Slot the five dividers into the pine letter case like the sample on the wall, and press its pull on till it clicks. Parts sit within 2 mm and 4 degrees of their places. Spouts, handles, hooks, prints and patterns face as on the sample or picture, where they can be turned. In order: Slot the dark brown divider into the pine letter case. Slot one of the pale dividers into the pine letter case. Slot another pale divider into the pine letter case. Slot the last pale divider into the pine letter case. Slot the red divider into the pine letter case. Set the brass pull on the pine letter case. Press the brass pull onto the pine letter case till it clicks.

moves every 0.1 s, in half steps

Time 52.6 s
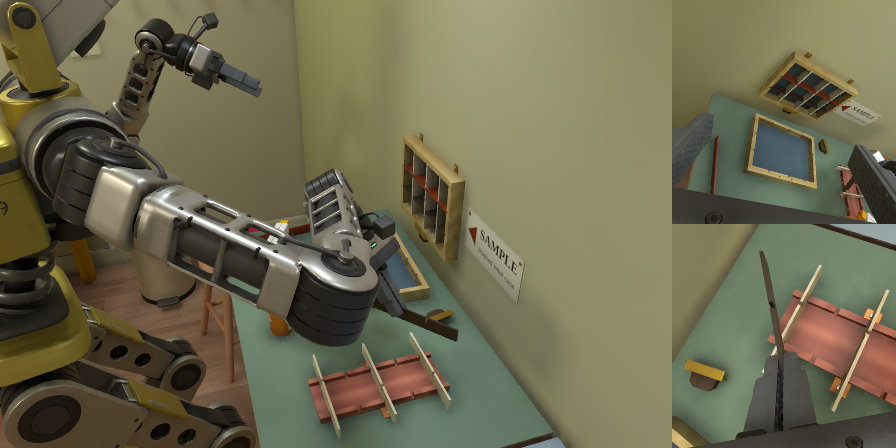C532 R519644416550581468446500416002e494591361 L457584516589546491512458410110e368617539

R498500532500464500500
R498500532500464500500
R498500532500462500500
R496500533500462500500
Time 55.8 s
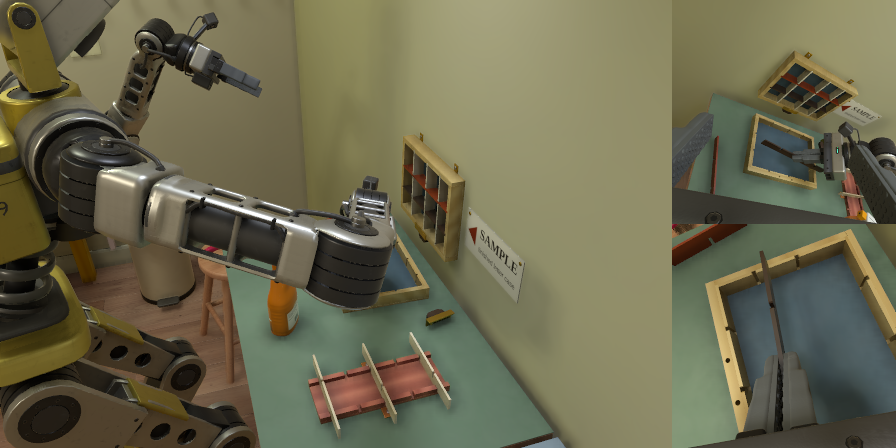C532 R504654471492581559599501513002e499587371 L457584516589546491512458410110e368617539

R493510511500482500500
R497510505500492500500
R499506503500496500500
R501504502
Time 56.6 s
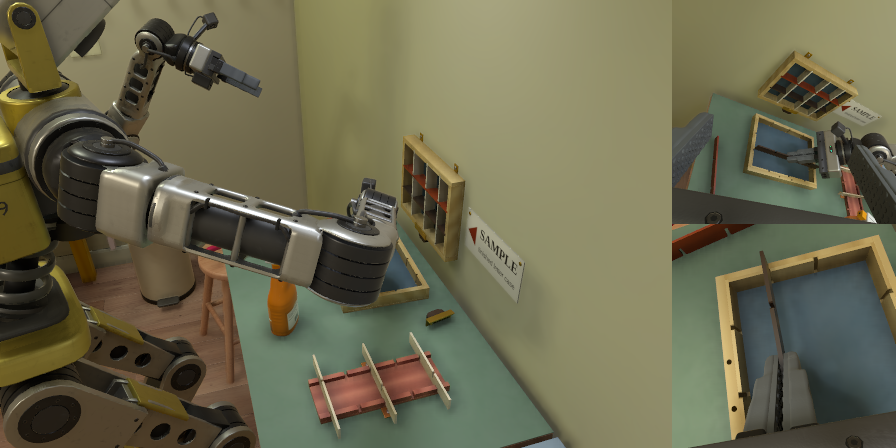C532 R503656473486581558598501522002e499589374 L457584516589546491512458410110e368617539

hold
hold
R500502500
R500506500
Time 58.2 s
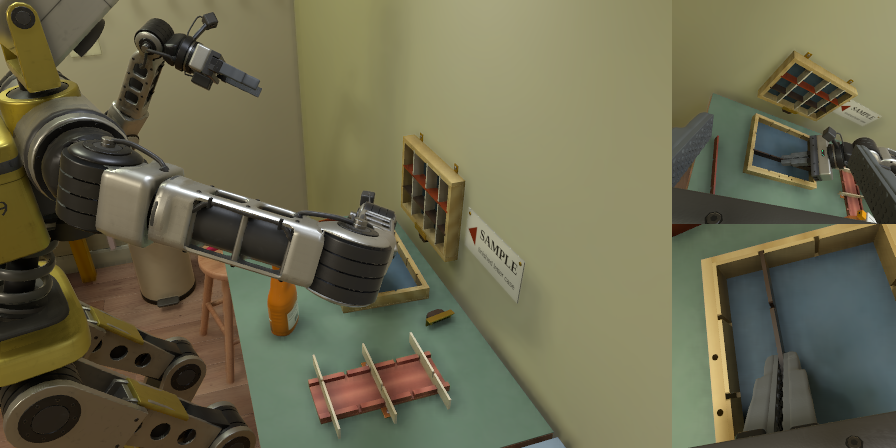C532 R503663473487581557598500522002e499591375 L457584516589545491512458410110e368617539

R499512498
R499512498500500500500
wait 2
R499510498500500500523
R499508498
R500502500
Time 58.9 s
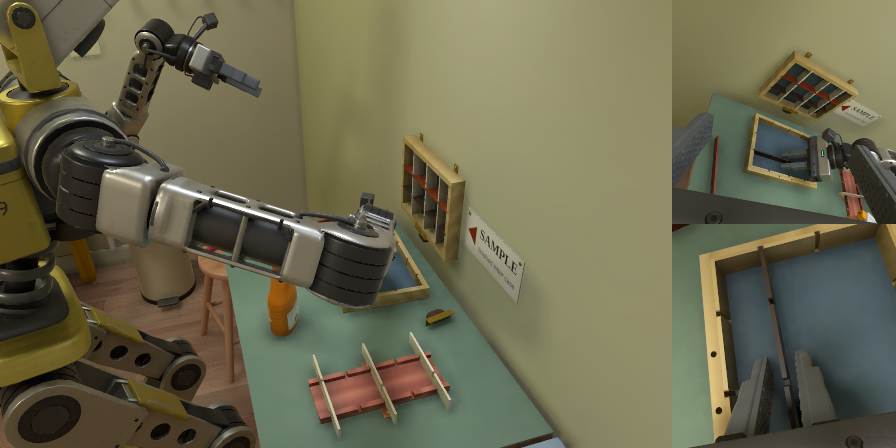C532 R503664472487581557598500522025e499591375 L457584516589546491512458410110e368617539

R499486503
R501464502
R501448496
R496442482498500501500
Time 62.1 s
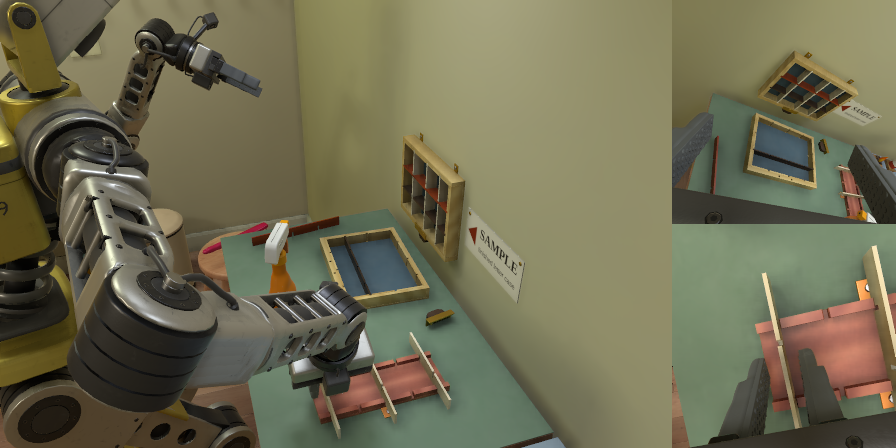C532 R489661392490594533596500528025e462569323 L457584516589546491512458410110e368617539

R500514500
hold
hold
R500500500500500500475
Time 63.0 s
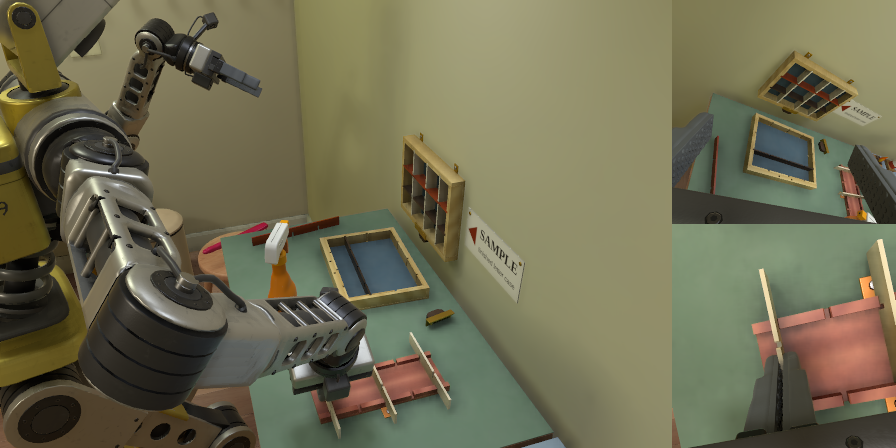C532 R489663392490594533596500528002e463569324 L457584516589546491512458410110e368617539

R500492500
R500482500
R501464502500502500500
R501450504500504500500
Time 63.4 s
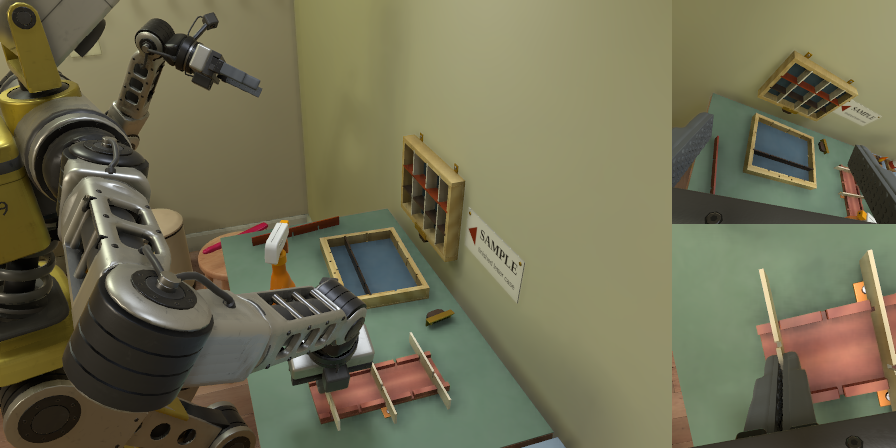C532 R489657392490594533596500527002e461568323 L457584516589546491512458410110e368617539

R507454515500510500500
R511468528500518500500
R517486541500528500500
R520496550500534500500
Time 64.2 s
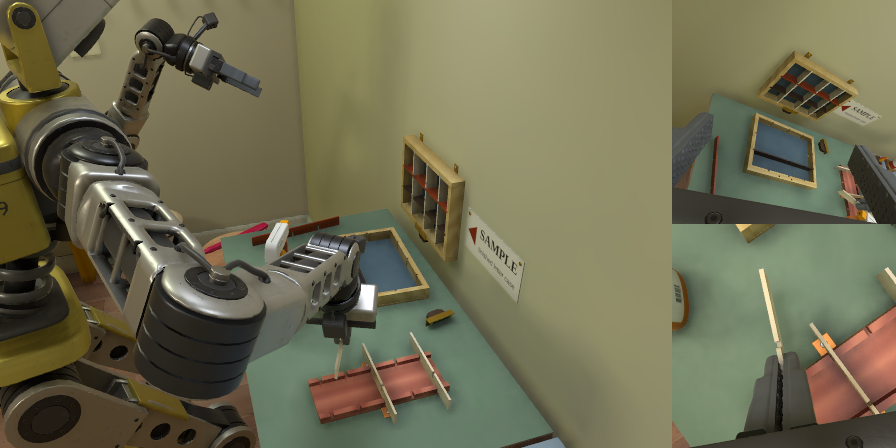C532 R496651410505594533599501483002e470572328 L457584516589546491512458410110e368617539

R521500552502538499500
R523500551502538499500
R523500551500538500500
R523500551500538500500
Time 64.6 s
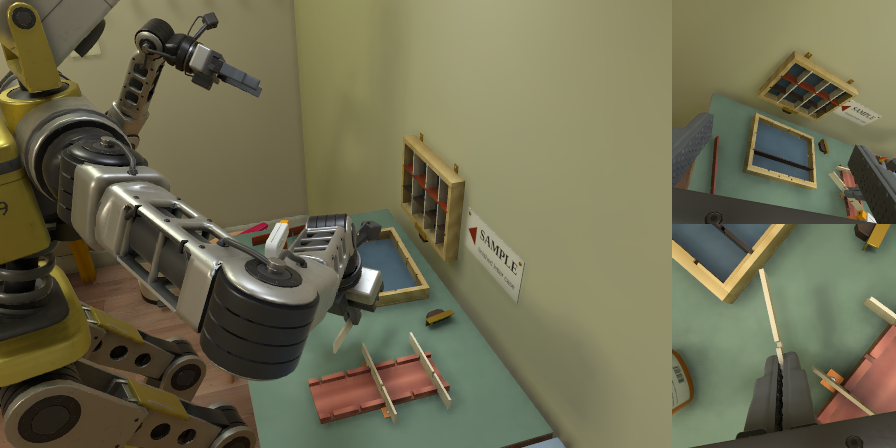C532 R501651422515594531590501456002e480576336 L457584516589546491512458410110e368617539

R522498550499538498500
R520500550500538500500e546510552
R520500550500538500500e544512559
R522500550500536500500e540512558
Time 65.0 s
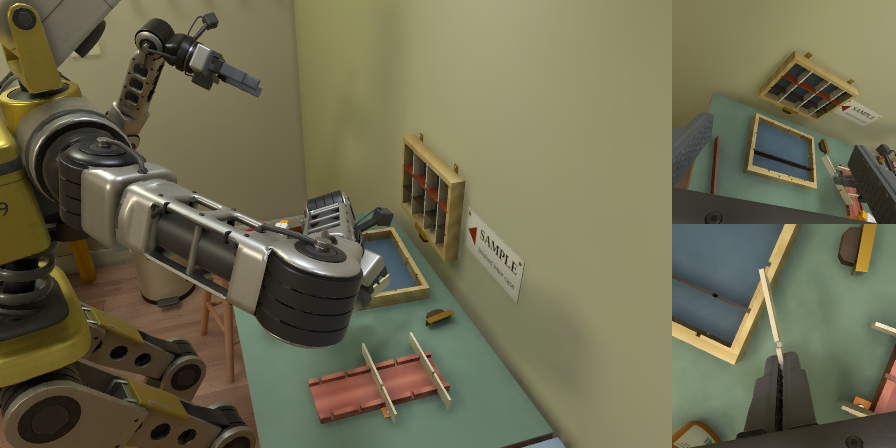C532 R505651433523594525574500433002e490579348 L457584517589546491512458410110e368617539

R520504550500536500500e536516560
R522506550500538500500
R520508550500538500500
R520508550500538500500
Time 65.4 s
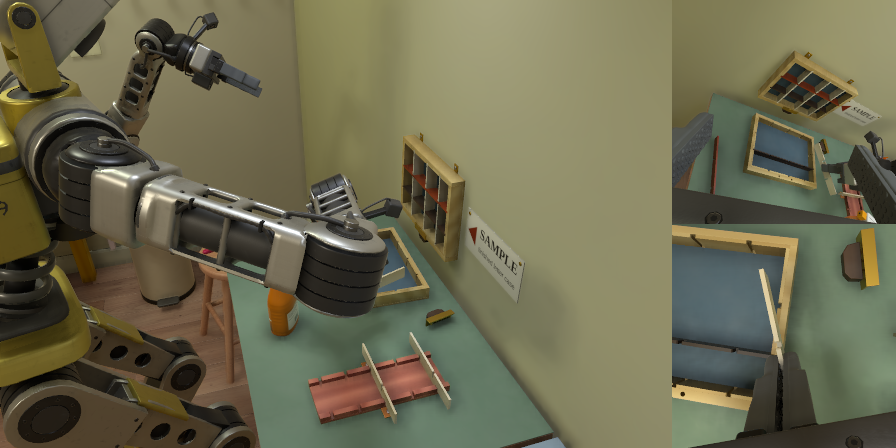C532 R510653445529594518552500415002e497583363 L457584516589546491512458410110e368617539

R518508549500536500500
R518510549500536500500
R519510544501534497500
R514510537501528497500
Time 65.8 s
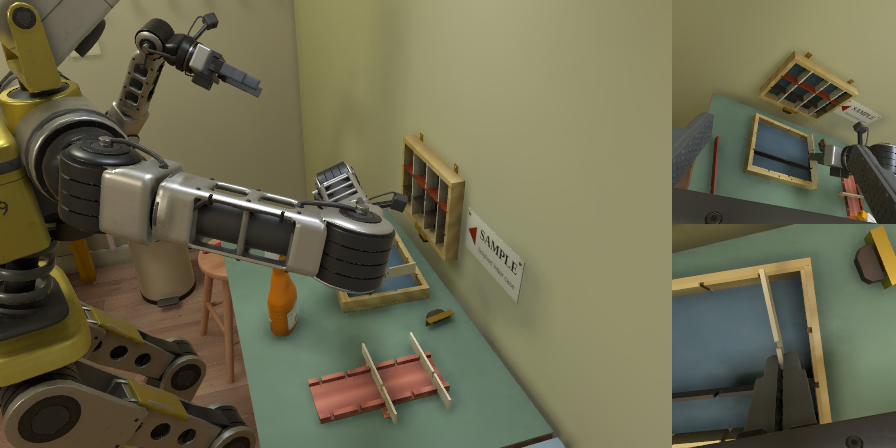C532 R514655455533594510528500404002e500587378 L457584517589546491512458410110e368617539

R509508522500518500500
R506506511
R501504504500502500500
hold
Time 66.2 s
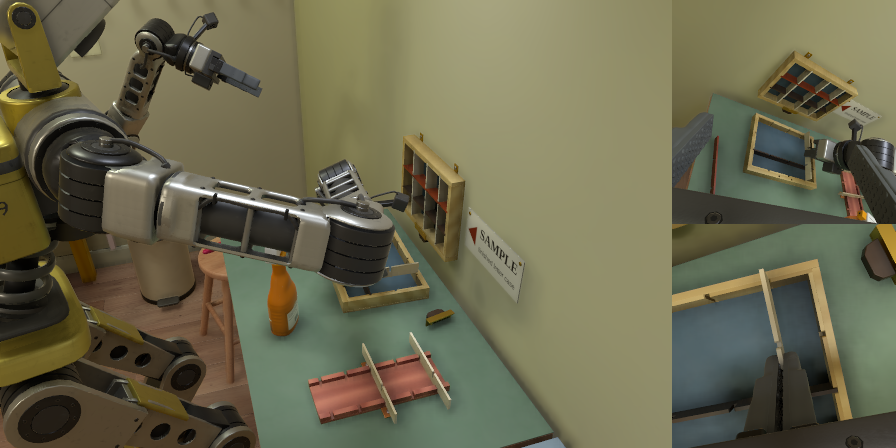C532 R515656457534594507522500402002e500589383 L457584516589546491512458410110e368617539

R500502500
hold
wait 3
R500502500
R500506500
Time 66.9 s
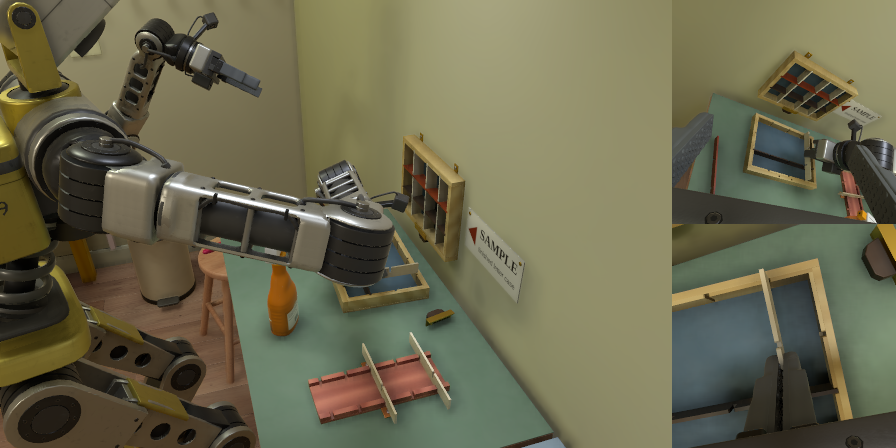C532 R515657457534594507522500402002e500589383 L457584516589546491512458410110e368617539

R500510500
R500512500
R500512500
R500512500
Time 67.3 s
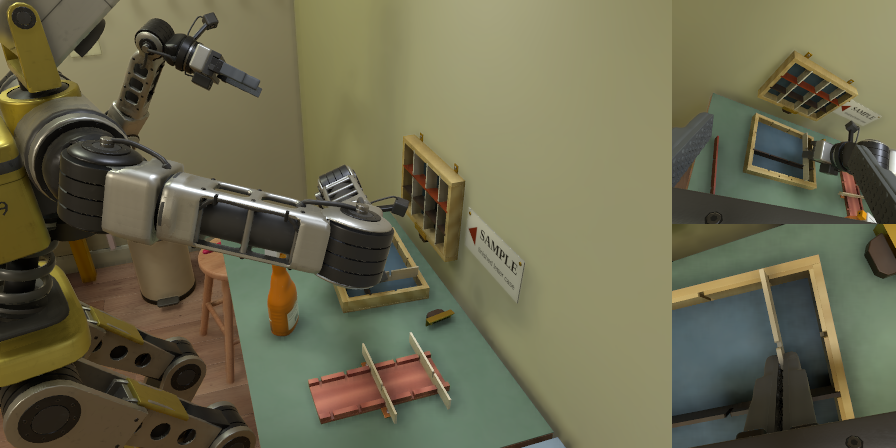C532 R515659457534594507522500402002e500590383 L457584516589546491512458410110e368617539

R500512500
R500512500
R500512500
R500512500
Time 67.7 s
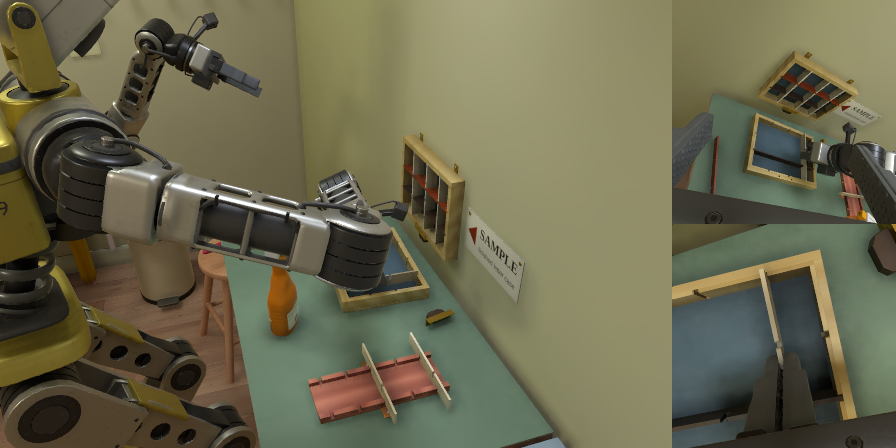C532 R515661457534594507522500402002e500591383 L457584516589546491512458410110e368617539

R500514500
R500514500
R500512500
R500512500
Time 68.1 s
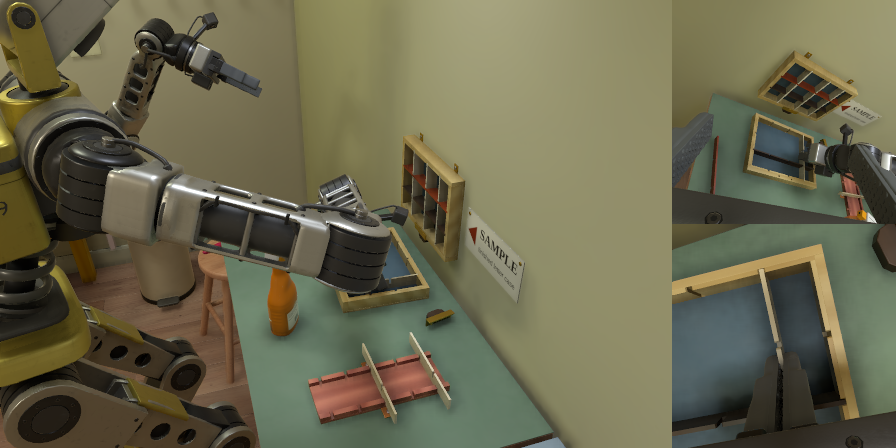C532 R515663457534594507522500402002e500592384 L457584516589546491512458410110e368617539

hold
hold
R499510498500500500523
R500508500
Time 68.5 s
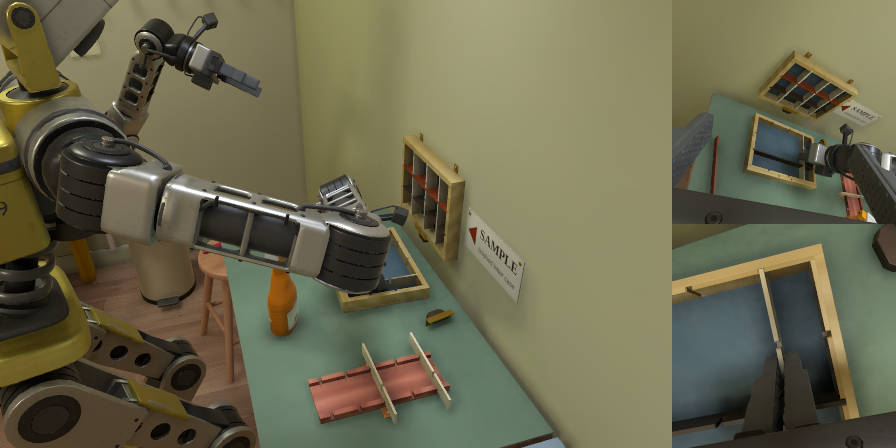C532 R514664457533594507522500402020e500592384 L457584516589546491512458410110e368617539

R500502500e502494499
R501484502e503488497
R502462499e504482492
R501444496e505474490
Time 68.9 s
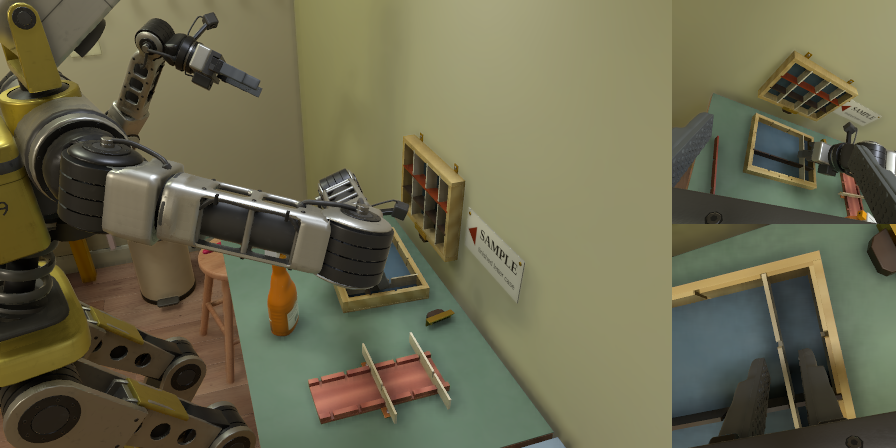C532 R515659457534594508522500402025e500590383 L457584516589546491512458410110e368617539

R505442482e504468473
R512450465
R518468444
R523486427501500497500
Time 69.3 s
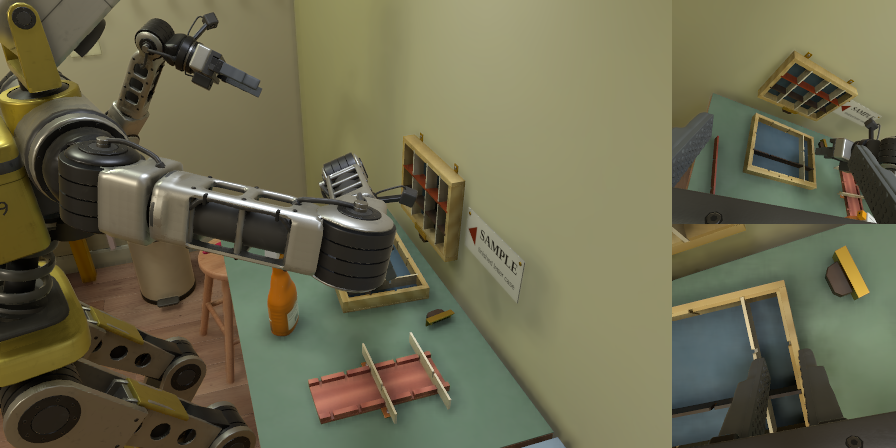C532 R518649448534594508522500402025e500584375 L457584517589546491512458410110e368617539

R524498419
R525502416499504498500
R525500416499512498500
R525500416499522498500
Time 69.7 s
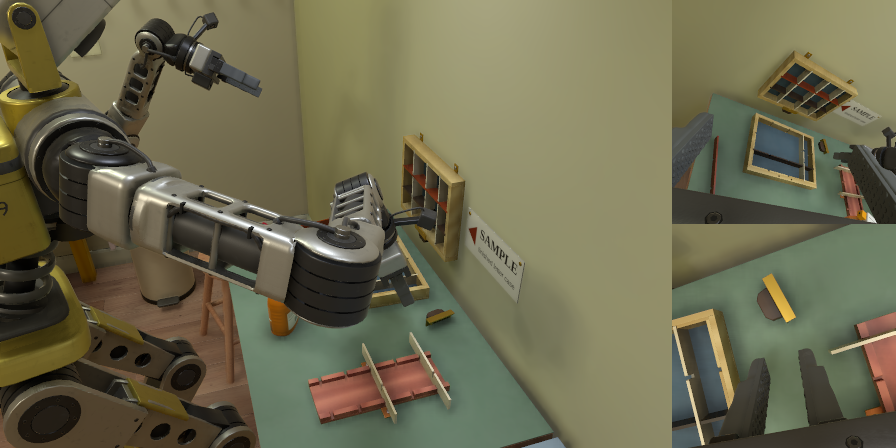C532 R524649429536593506516500401025e495582358 L457584516589546491512458410110e368617539

R525500414499530498500
R525500414499534498500
R525500416499536498500
R523500423499538498500
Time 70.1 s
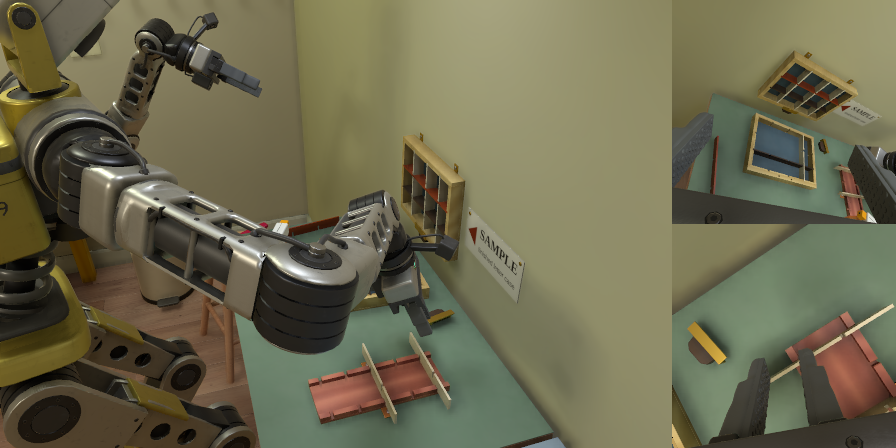C532 R530649411538593496490500401025e489580347 L457584516589546491512458410110e368617539

R515500443499538498500
R508500466499536498500
R505500482499536498500
R502500493499538498500e514500518
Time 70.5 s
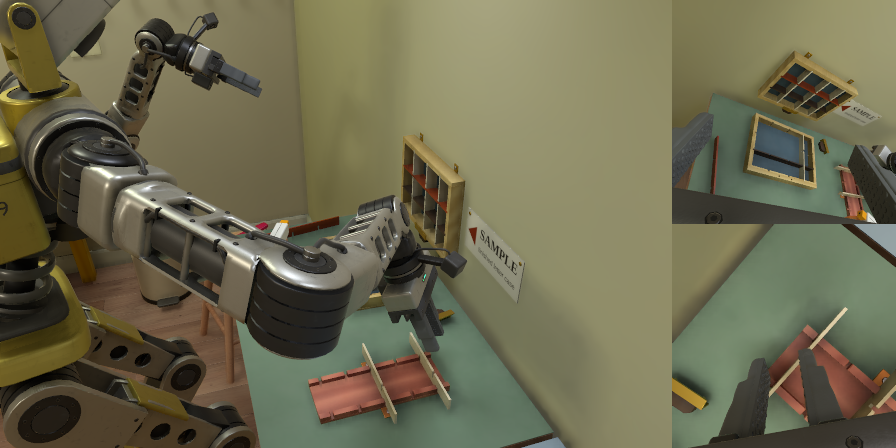C532 R532649404536592486462500407025e488579346 L457584516589546491512458410110e368617539

R499502498499538498500
R497502499497536499500
R497506497497536499500
R497506497499536498500
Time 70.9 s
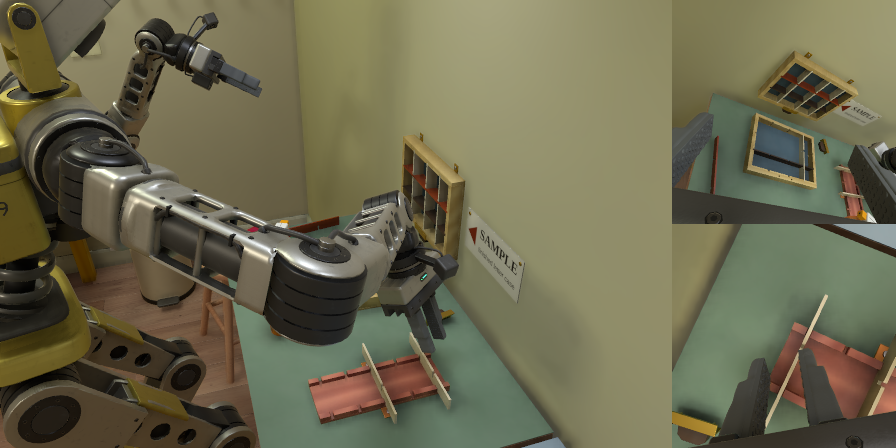C532 R531650403532591475438500422025e491580351 L457584516589546491512458410110e368617539

R499504496499536498500
R497504497497536499500
R497506497497536499500
R497506497497536499500
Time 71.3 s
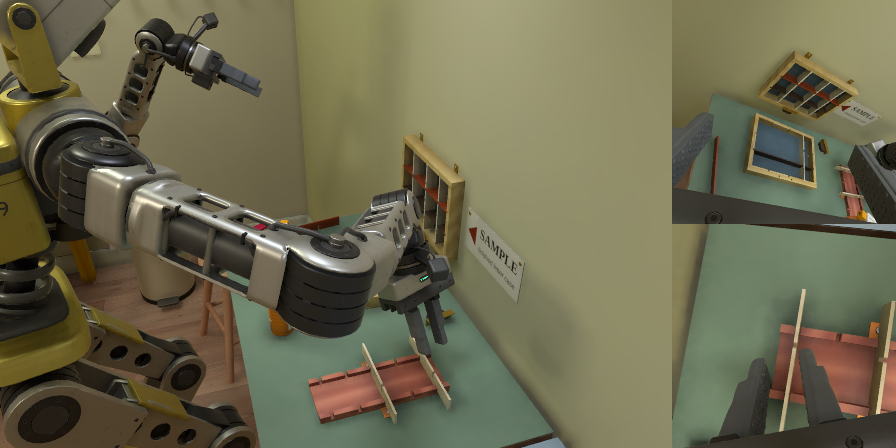C532 R531651402525591466419500442025e493582355 L457584516589546491512458410110e368617539

R497504497498536501500
R497504499500536500500
R497504499499534498500
R496504499497530499500
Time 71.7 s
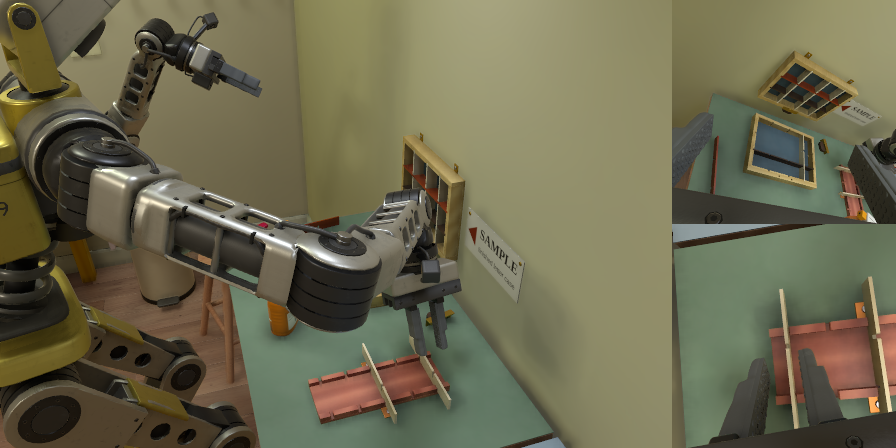C532 R530652402515590460406500465025e495584359 L457584516589546491512458410110e368617539

R497504499498520501500
R500502500500510500500
R500500500
hold
hold
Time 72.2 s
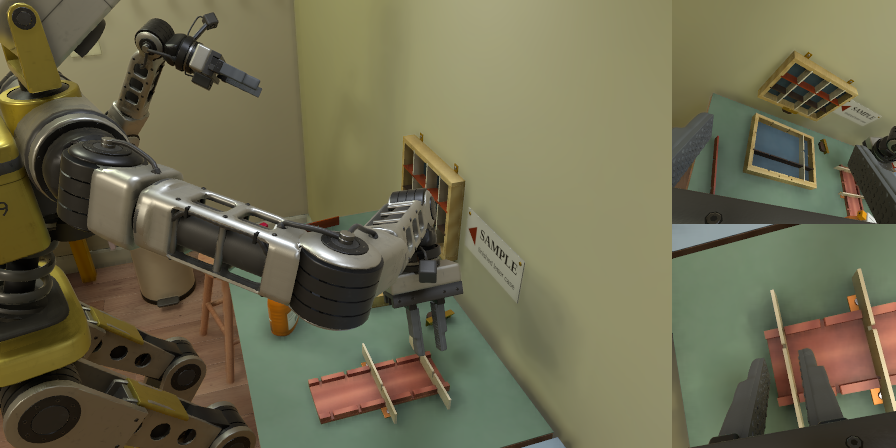C532 R530652402512590458404500472025e496585361 L457584516589546491512458410110e368617539

hold
R500504500
R500510500
R499522498e502502506
R499532498498500501500e503504510
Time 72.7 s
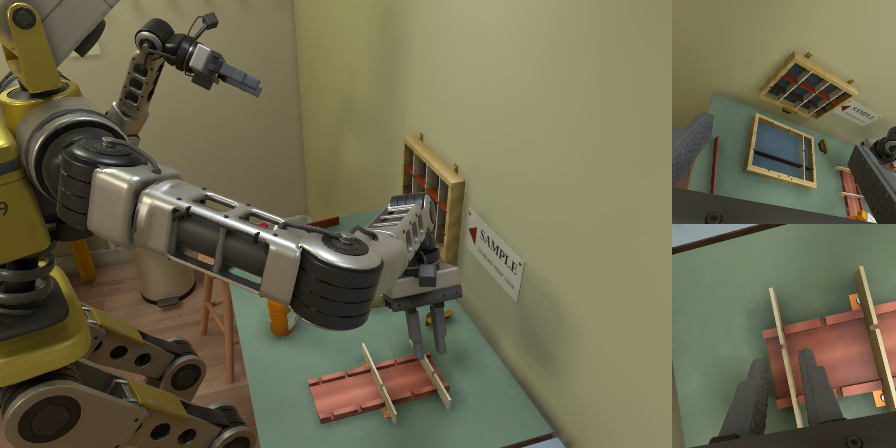C532 R530655402512590458404500472025e496585361 L457584516589546491512458410110e368617539

R502538499
R501538502
R500526500
R500514500
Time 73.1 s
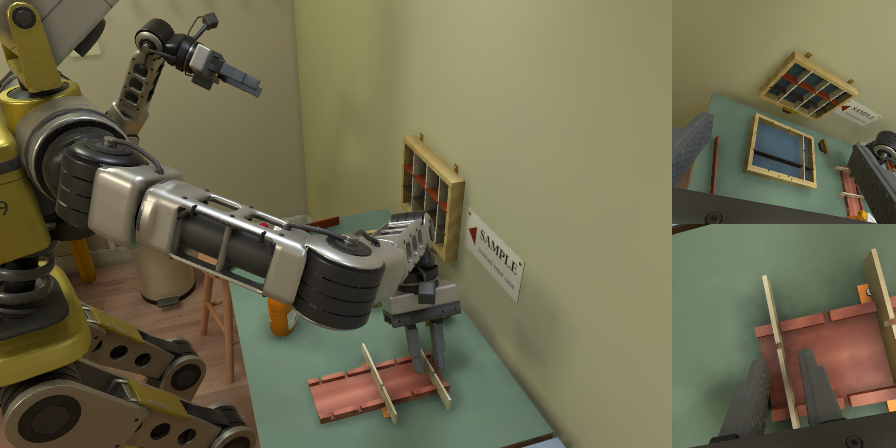C532 R530662402512590457404500472025e496588363 L457584516589546491512458410110e368617539

hold
hold
R500500500500500500475
hold
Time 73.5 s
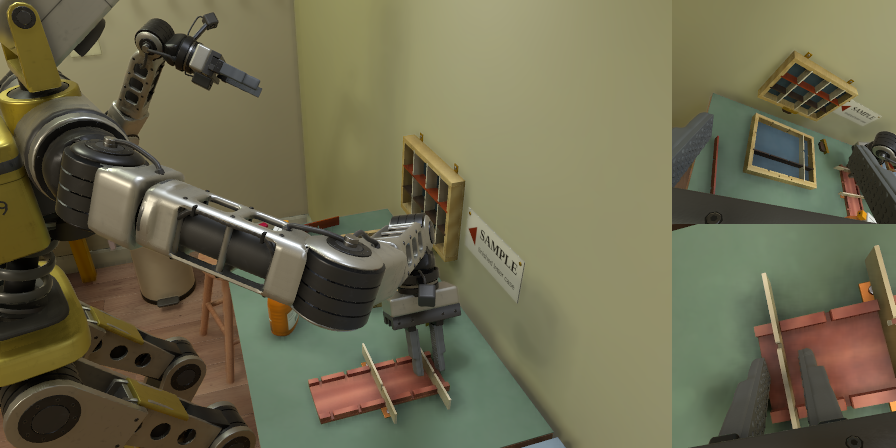C532 R530663402512590458404500472023e496588363 L457584516589546491512458410110e368617539

hold
hold
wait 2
R500492500
R500480500
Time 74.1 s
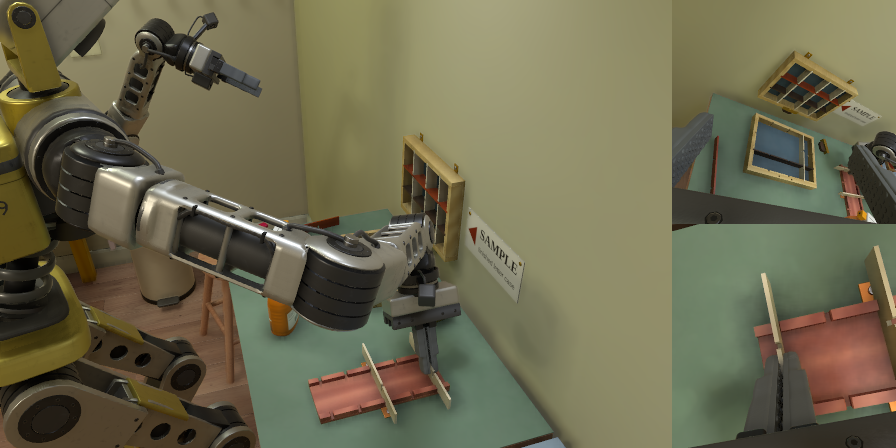C532 R530662402512590458404500472002e496588363 L457584516589546491512458410110e368617539

R499462503
R498450507500496500500
R496456520500488500500
R493470536500480500500
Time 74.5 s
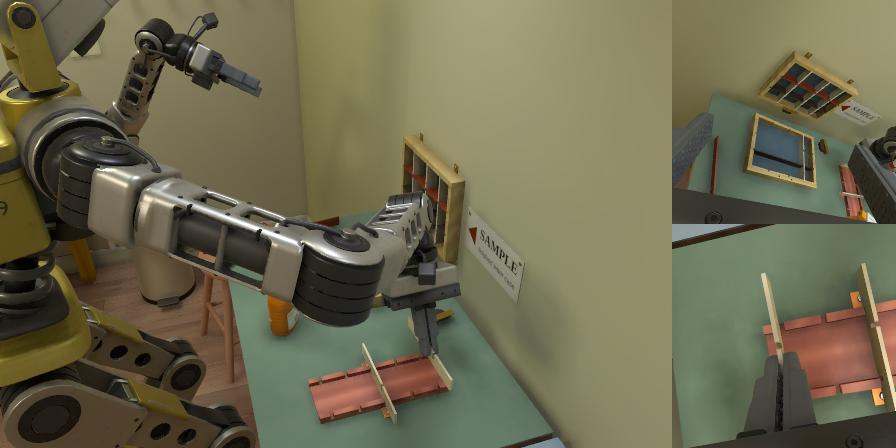C532 R529653404514590458405500468002e496585362 L457584516589546491512458410110e368617539

R488486554500472500500
R487494565500466500500
R486500572500464500500
R486502572500464500500
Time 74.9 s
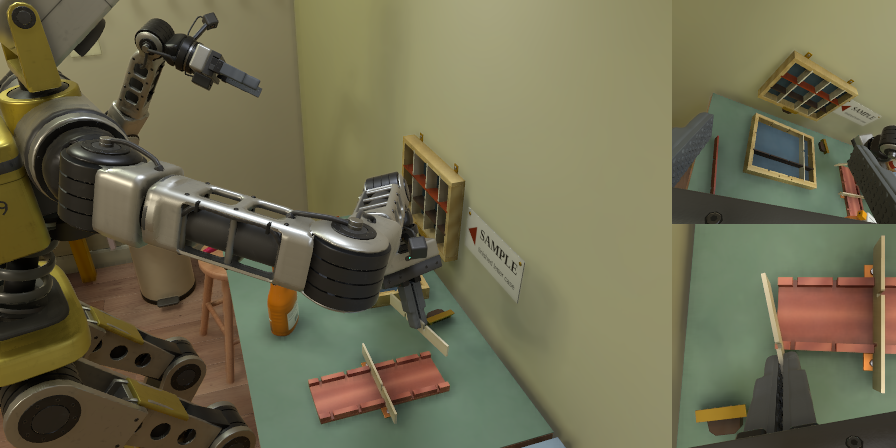C532 R526651417523590463416500446002e498586369 L457584516589546491512458410110e368617539

R486500572500462500500
R486500572500462500500e511498541
R486500572502462499500
R486500572502462499500
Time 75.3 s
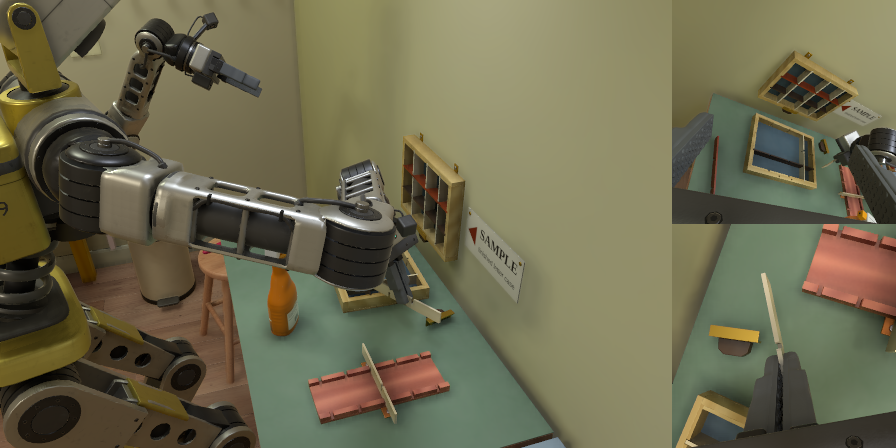C532 R523651433533590471434500424002e501586379 L457584517589546491512458410110e368617539

R484500573500464500500
R484500573500464500500
R484500573500462500500
R484500573500462500500
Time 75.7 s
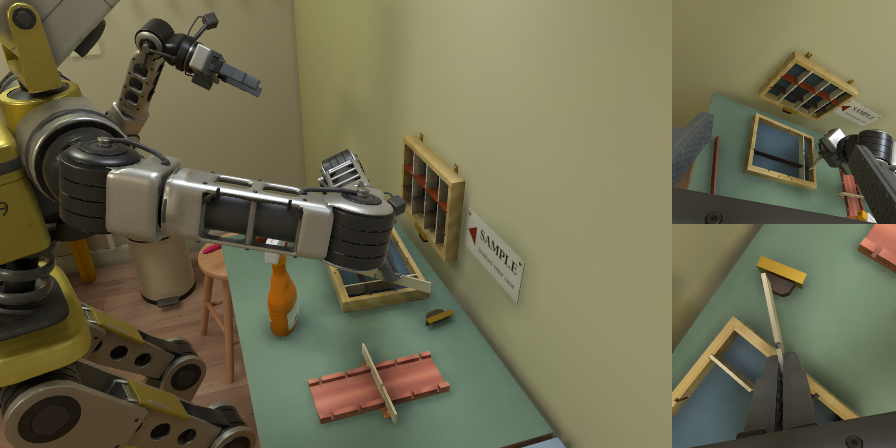C532 R519651449540590482458500409002e501587389 L457584516589546491512458410110e368617539

R484502573500464500500
R484504573502464499500
R484506573502462499500
R482508573500462500500e496498546
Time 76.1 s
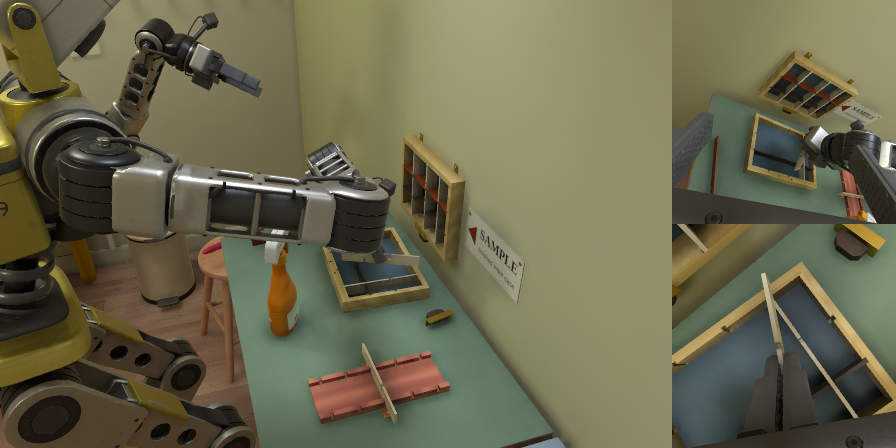C532 R515652465544590494486500401002e500588399 L457584516589546491512458410110e368617539

R482510575500462500500e494498546
R482510573502464499500e491502545
R484510566502466499500
R484510556500472500500
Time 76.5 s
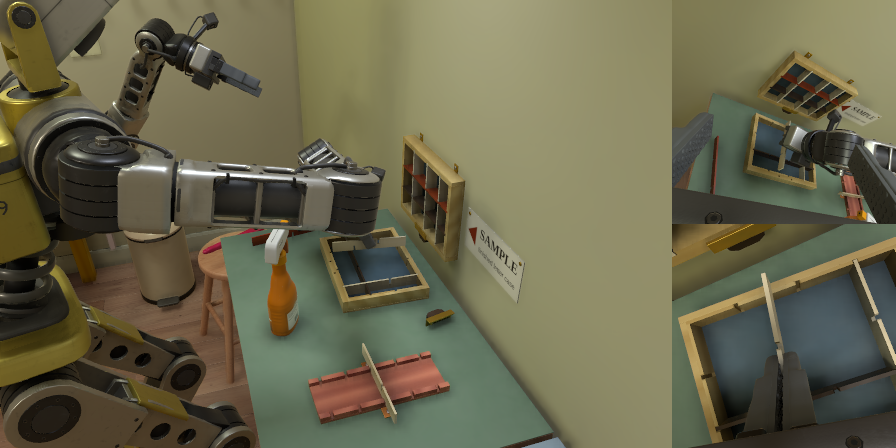C532 R510654481544590506513500401002e499588408 L457584516589546491512458410110e368617539

R490510535500482500500
R495510516500490500500
R498506507
hold
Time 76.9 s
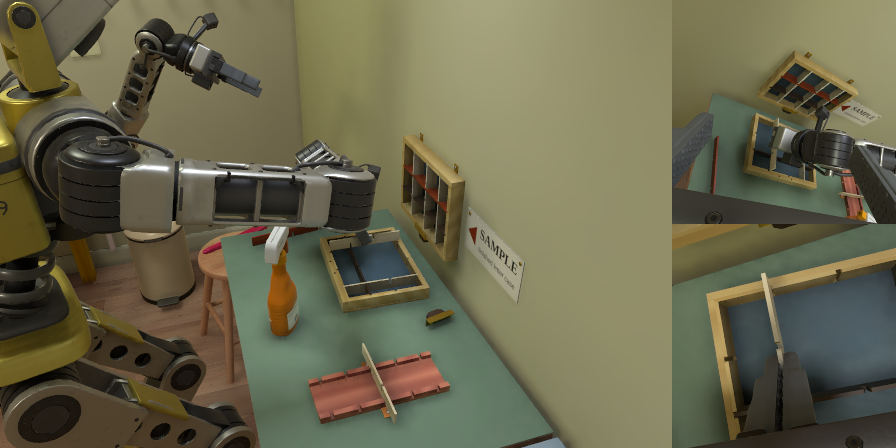C532 R509656486543590510522500403002e497589412 L457584516589546491512458410110e368617539

R500500500
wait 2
R500502500
R499504498
R499506498501500502500
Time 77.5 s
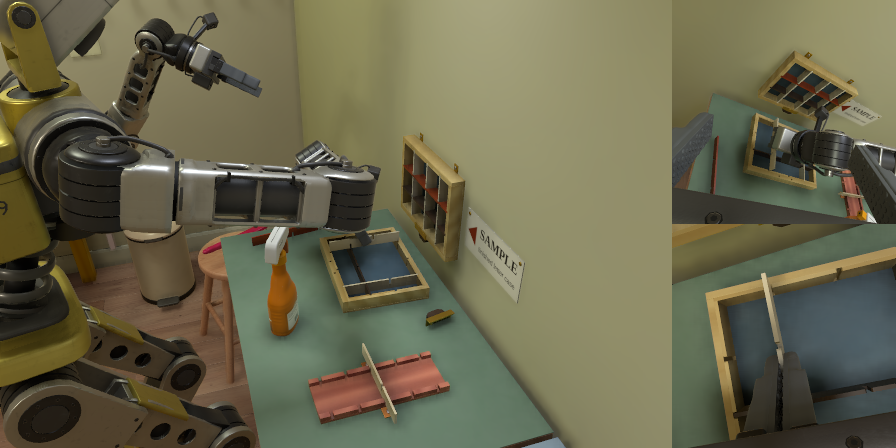C532 R509657486543590510522500402002e497590412 L457584516589546491512458410110e368617539

R500510500
R500512500
R498512501
R500512500
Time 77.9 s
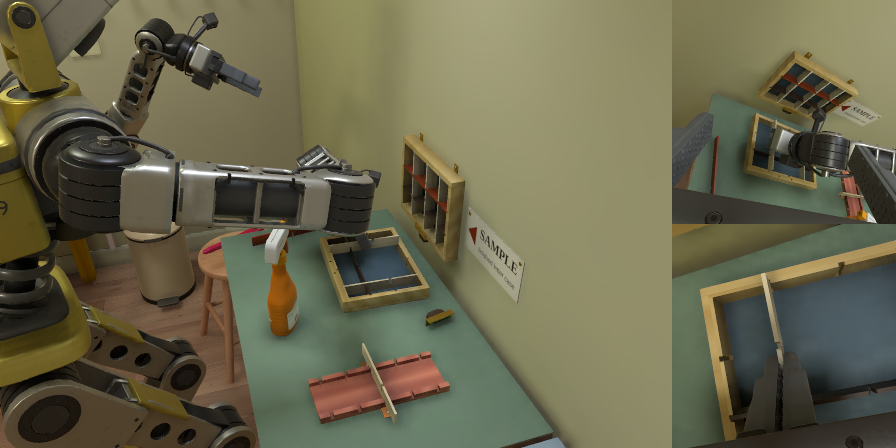C532 R509659486542590510522501402002e497591412 L457584516589546491512458410110e368617539

R500510500
R500512500
R500512500
R500512500
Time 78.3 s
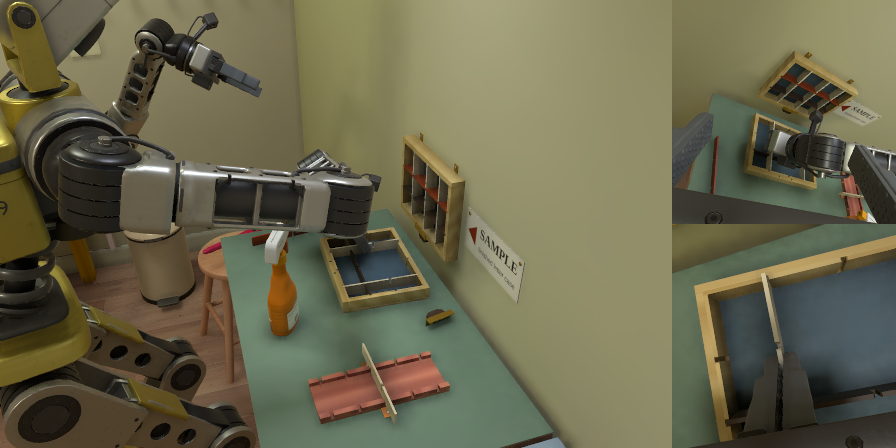C532 R509662486542590510522500402002e497592412 L457584516589546491512458410110e368617539

R500512500
R500514500
R500512500
R500512500
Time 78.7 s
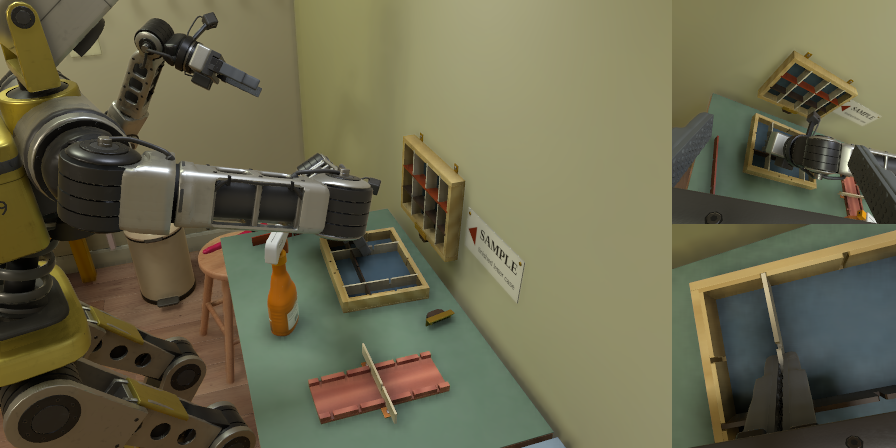C532 R509663486543590510522500402002e496593412 L457584516589545491512458410110e368617539

hold
hold
R499510498500500500523
R499508498
R502498499
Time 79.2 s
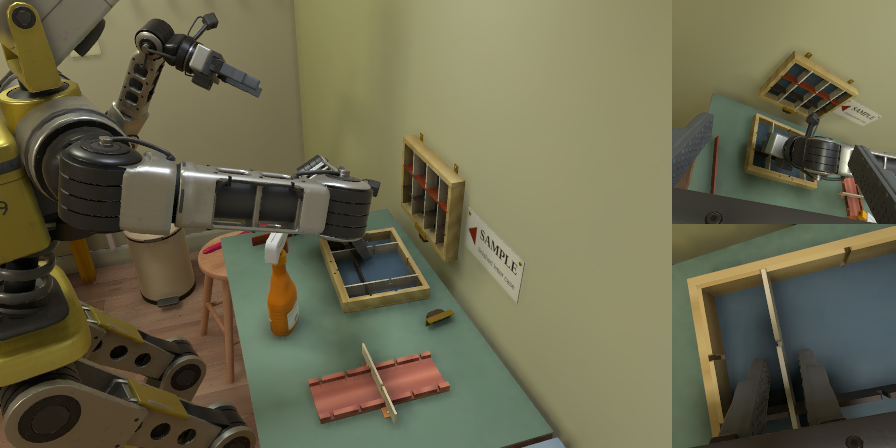C532 R508664486543590510522500402025e496593412 L457584516589546491512458410110e368617539

R503486501
R503464501500500500500
R501446496
R500442481
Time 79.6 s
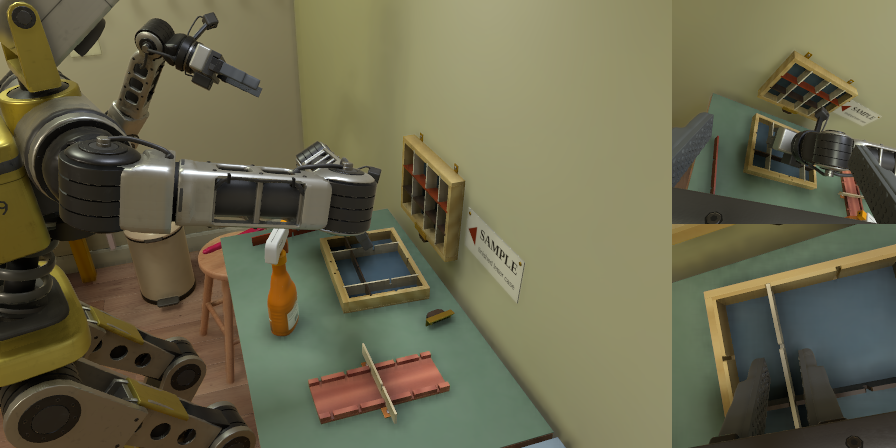C532 R509656485543590510522500403025e497590411 L457584517589546491512458410110e368617539

R500448462
R502466434
R503484413e515480417
R501496401
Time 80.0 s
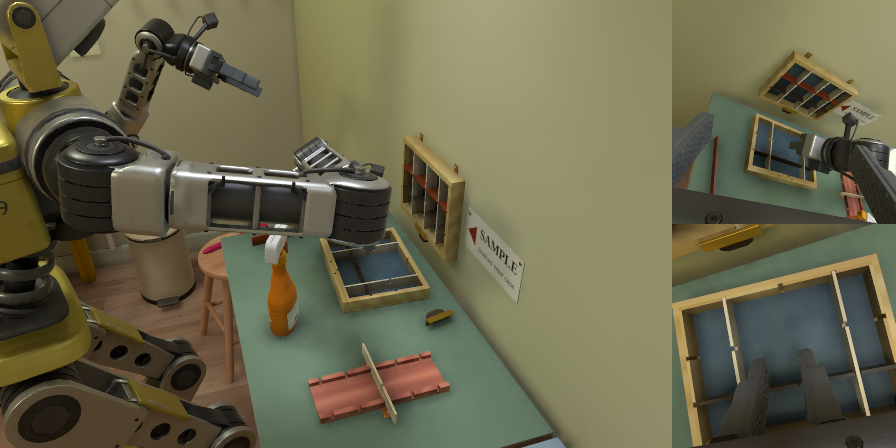C532 R509649469543590510522500403025e501585397 L457584516589546491512458410110e368617539

R501500399
R500502397498504501500
R502502396498508501500
R502500396500516500500
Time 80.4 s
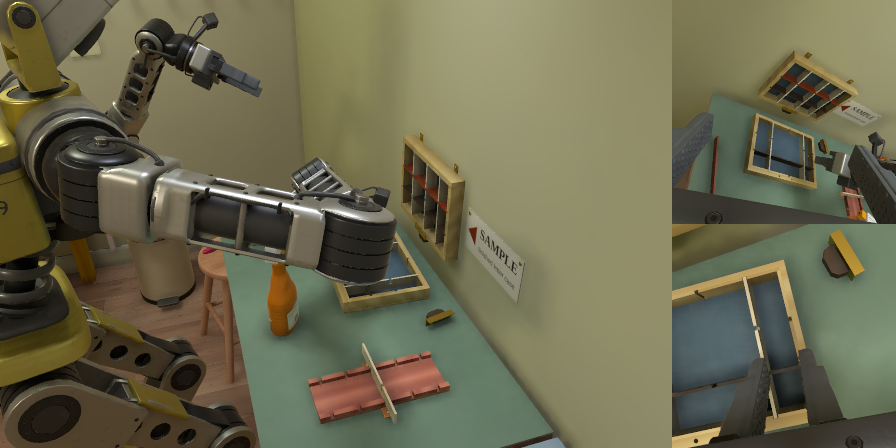C532 R510649446543590508518500402025e501583376 L457584516589546491512458410110e368617539

R501500394500526500500
R501500394498532501500e473488425
R503502394498534501500e470482426
R503502392500536500500
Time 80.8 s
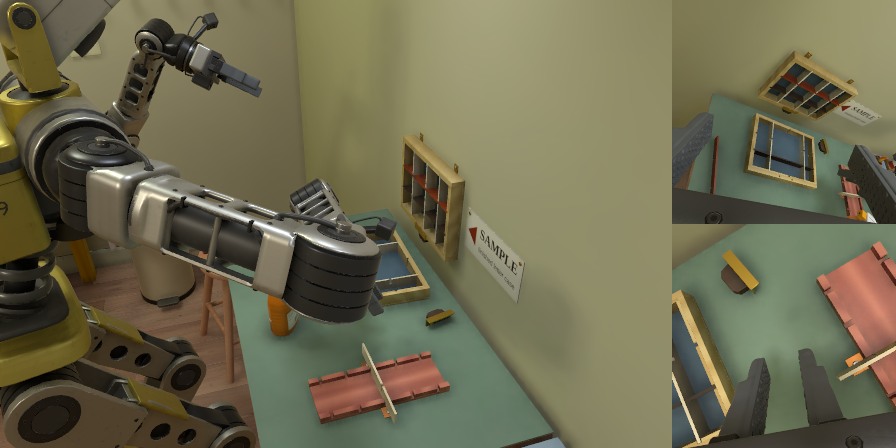C532 R511649423544590498494500400025e495581357 L457584517589546491512458410110e368617539

R501500394500538500500
R501500399498536501500
R499500406498536501500
R498500429500536500500
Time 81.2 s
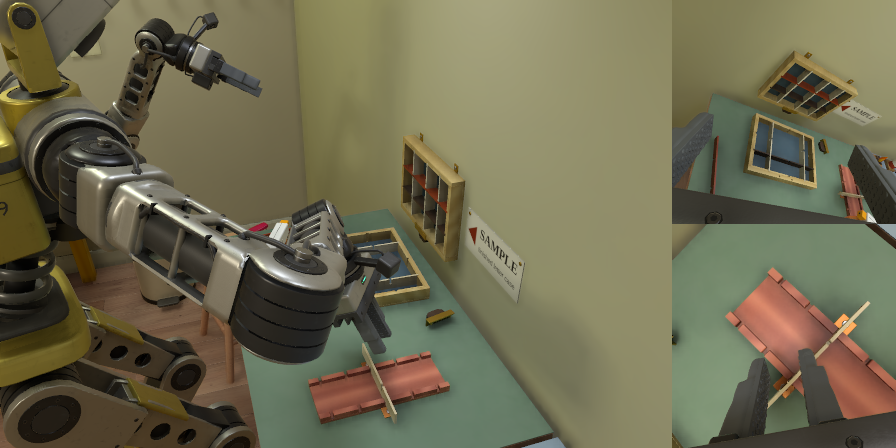C532 R511649402541590485466500406025e485578342 L457584516589546491512458410110e368617539

R500502456500536500500
R500504479498536501500
R498504492498536501500
R497504497500536500500
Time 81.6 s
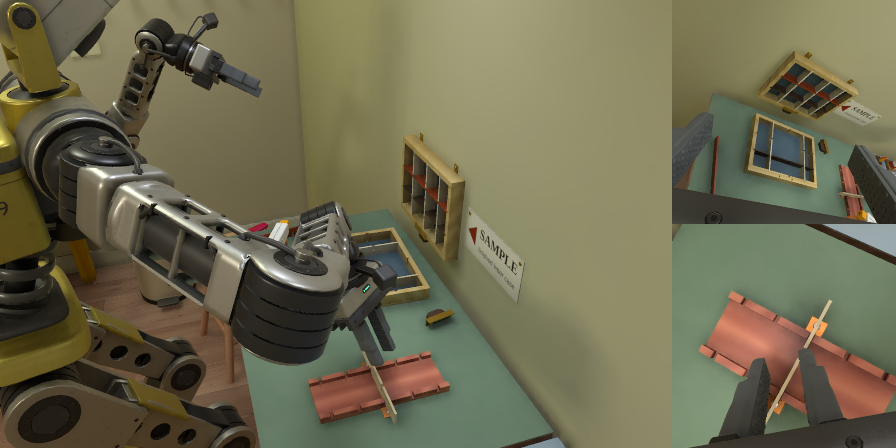C532 R511650397536590475442500418025e485578342 L457584517589546491512458410110e368617539

R499504496500536500500
R497504497500536500500
R497506499500536500500
R497506499500536500500
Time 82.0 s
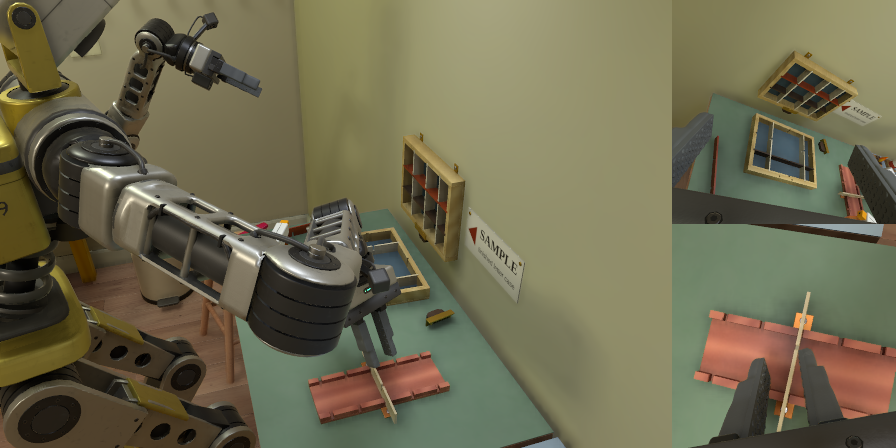C532 R511651397527590466422500437025e488580346 L457584516589546491512458410110e368617539

R497504499500536500500e514498518
R495504497500536500500
R497504499500534500500
R495504497500532500500
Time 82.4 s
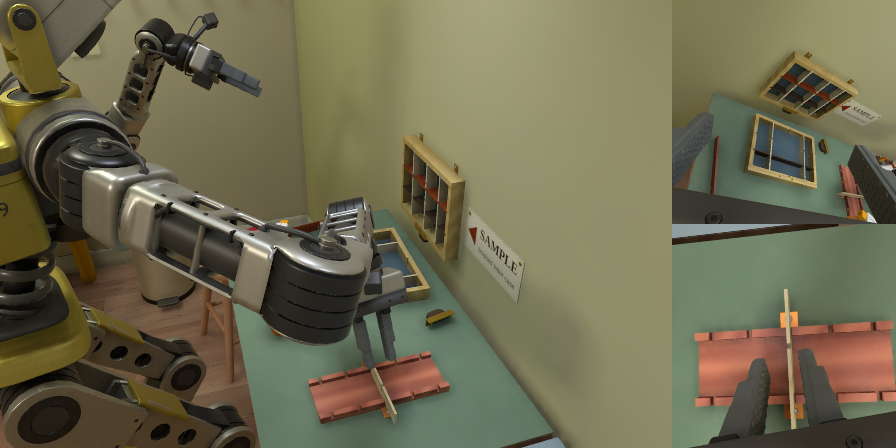C532 R510652396517590460408500461025e491580350 L457584516589546491512458410110e368617540

R497504499500528500500
R498502501500518500500
R500502500500510500500
hold
